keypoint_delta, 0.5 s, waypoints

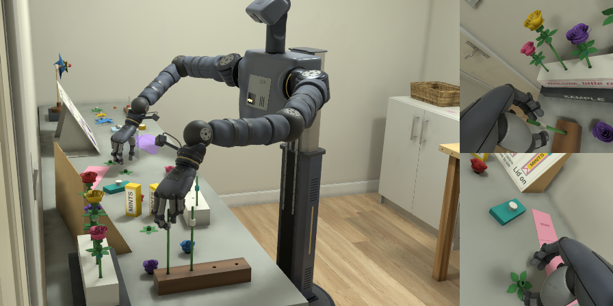R -397 674 2102, 0 100 0, -58 0 -82, 41, tips 15 19 125, 24 74 126, 6 74 125, -10 40 66, -21 39 59. L -135 553 1242, 0 100 0, 50 0 87, 22, tips 15 -28 125, 24 -66 125, 6 -66 126, -10 -40 66, -21 -39 60. Base. Camera 732, 1 29 96, 100 -2 0

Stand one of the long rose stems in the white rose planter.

R500500500498500496503500504t500500500r500500500l500500500 L500503500489500481511500520t500489500i500510500m500512500r500500499l500500500 B500500500
